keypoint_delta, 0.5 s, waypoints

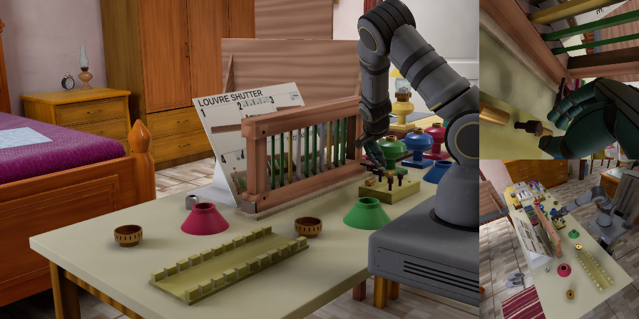R 371 393 1442, 45 88 11, -24 0 97, 18, tips 12 24 104, 20 55 106, 5 55 105. Base. Camera 479, -1 25 97, 100 3 0

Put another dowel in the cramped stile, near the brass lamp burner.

R500521502t500500500i500500500m500500500
